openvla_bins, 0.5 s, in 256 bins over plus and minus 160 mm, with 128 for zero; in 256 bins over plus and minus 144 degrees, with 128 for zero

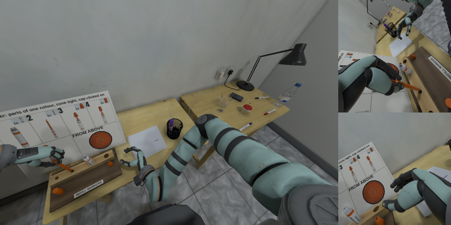R -196 192 499, -97 0 23, 16 -73 67, 31, tips 13 17 105, 18 61 105, 3 61 105. L -417 184 416, -7 67 74, -75 45 -48, 5, tips 13 -29 104, 18 -46 105, 4 -47 105. Base. Camera 615, 8 -67 -74

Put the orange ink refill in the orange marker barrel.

128 128 128 128 128 128 99 128 128 128 128 128 128 128 128 128 166 83 110 128 130 130 6 128 128 128 128 128 128 128 128 128 128 128 128
